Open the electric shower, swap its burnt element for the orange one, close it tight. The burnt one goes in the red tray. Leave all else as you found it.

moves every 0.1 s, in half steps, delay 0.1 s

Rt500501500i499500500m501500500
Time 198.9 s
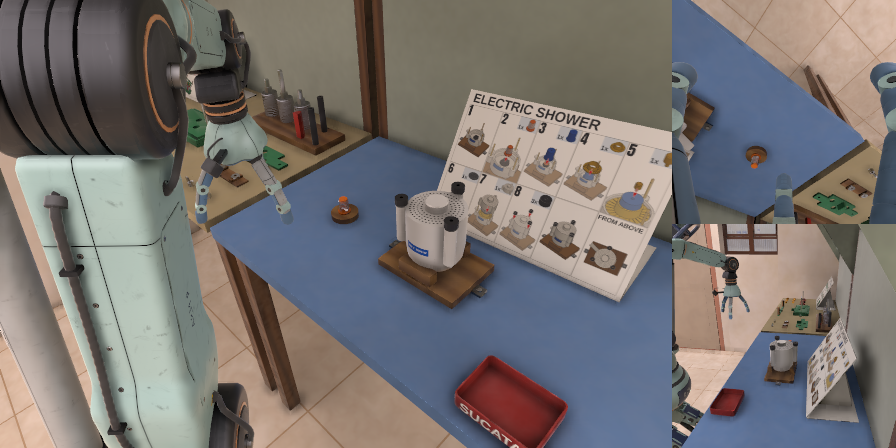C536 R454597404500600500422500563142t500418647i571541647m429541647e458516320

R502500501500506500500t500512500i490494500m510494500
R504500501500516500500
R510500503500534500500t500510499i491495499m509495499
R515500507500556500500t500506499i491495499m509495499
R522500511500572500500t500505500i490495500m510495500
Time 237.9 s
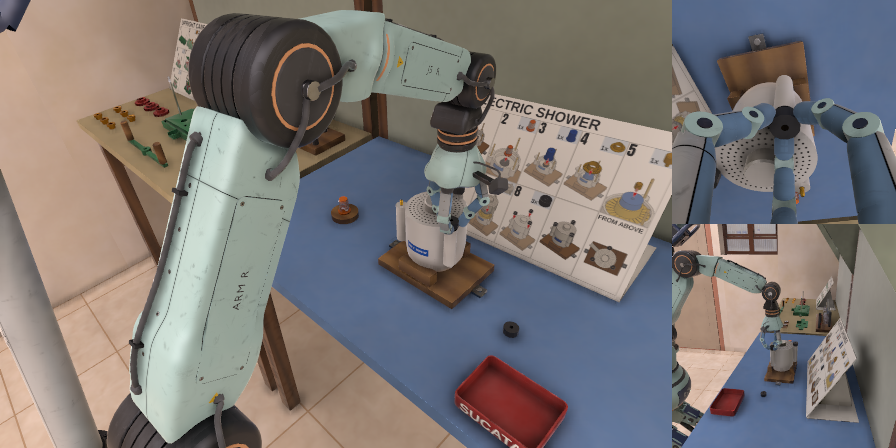C536 R537619407500600500401500489019t500483645i516509646m484509645e480529348

R500498500501438498500
hold
R500498500500498500500t500515492i479489487m520488487
Rt500512494i483492490m516491491
hold
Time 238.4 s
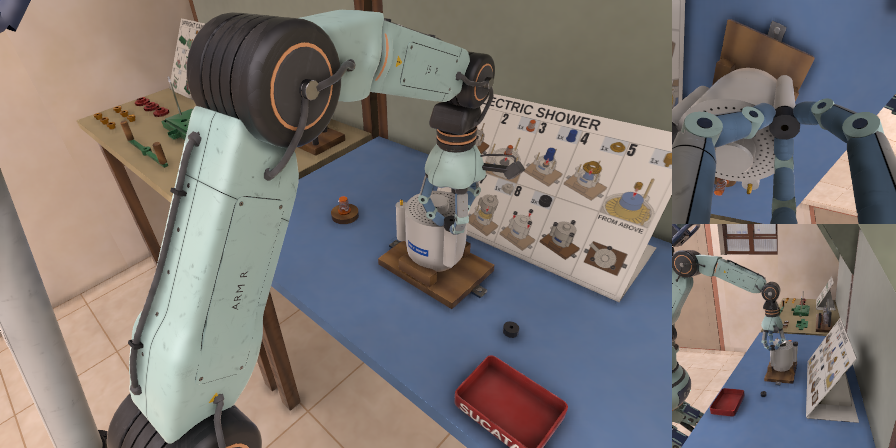C536 R537619407500600500417500444019t500483645i516509646m484509645e480529348

hold
hold
R500496500
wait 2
R500496500500504500500t500510496i486493493m514492493
R500496500500508500500t500503499i495497498m505497498
R500496500500508500500t500499500i501501500m499500500
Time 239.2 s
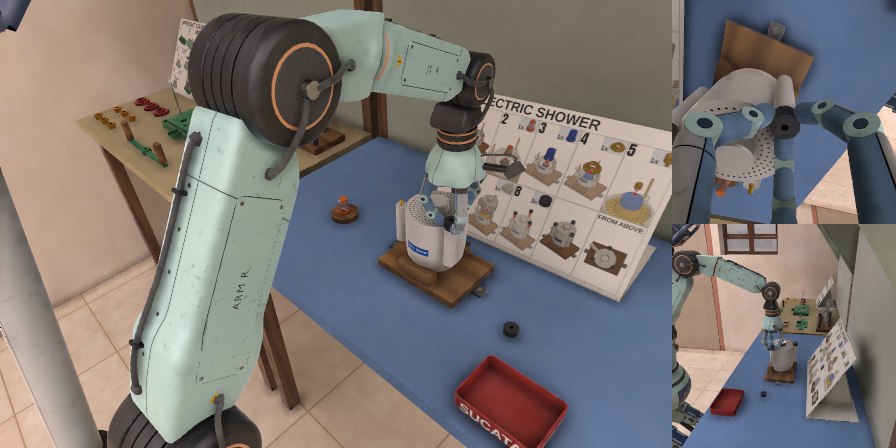C536 R537618407500600500416500445020t500483646i516509646m484510646e480529348

R500498500500516500500t500497500i502502500m497501500
R500498500500552500500t500495499i503503499m496502499
R500500500500588500500
R500500500500604500500t500497500i503501500m498501500
R498500499500606500500t500498501i502501501m498501501
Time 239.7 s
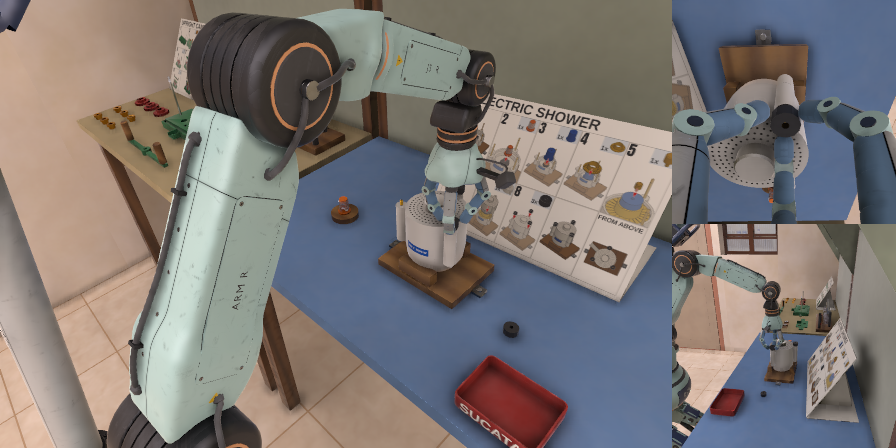C536 R537618407500600500400500492030t500477645i520512645m480512645e480529348

R498500499500606500500t500498501i502501501
R500502500500608500500t500498501
R500502500500608500500
R500500500500608500500
R500500500502610501500t500499500m499501500
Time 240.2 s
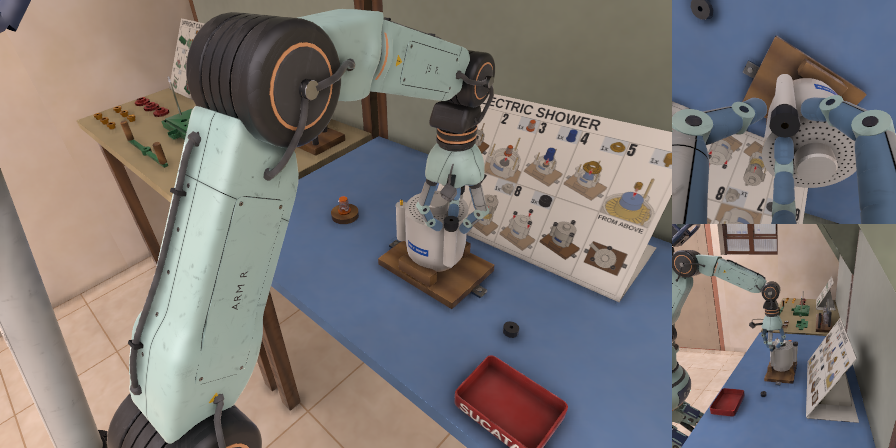C536 R537618407500600500441500581034t500475647i522512646m478512646e480529348

R500500500502608501500
R500500500500606500500
R500500500500608500500
R500500500500608500500
R500500500499608502500
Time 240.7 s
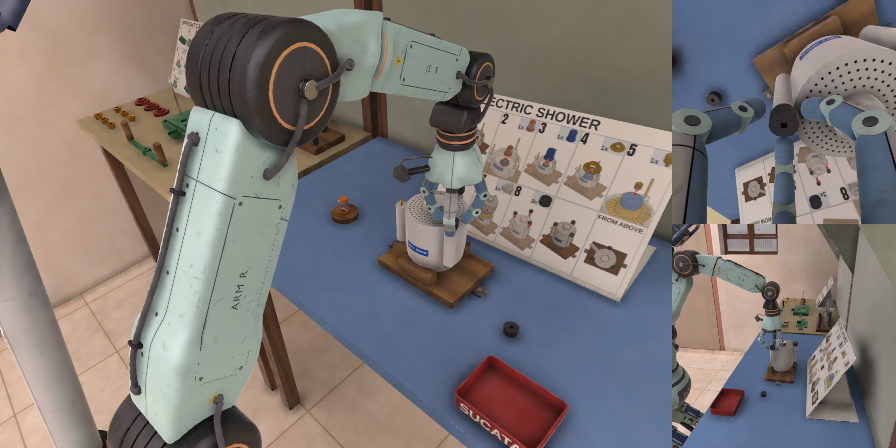C536 R537618407500600500539500592035t500474646i522512646m478513646e480529347

R500500500499608502500
R500500500500608500500
R500500500501610498500
R500500500500610500500
R500500500500606500500
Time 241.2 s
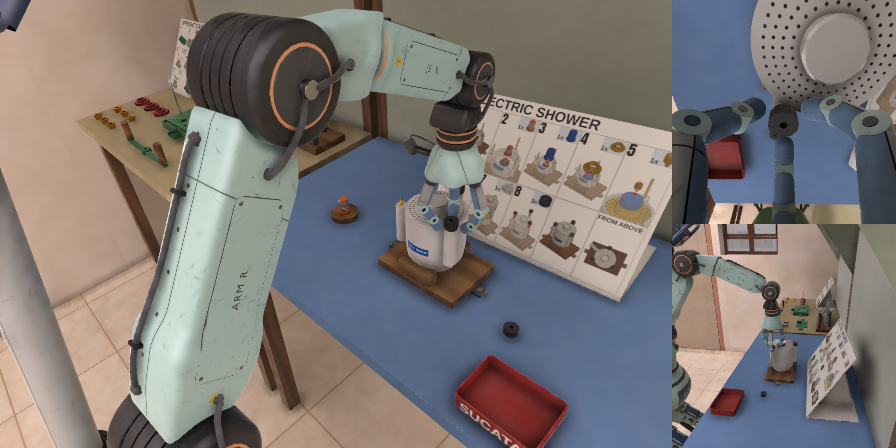C536 R537618407500600500599500513036t500474646i522512646m478513646e480529348

R500500500500606500500
R500500500500608500500
R500500500500602500500
R500500500500562500500
hold
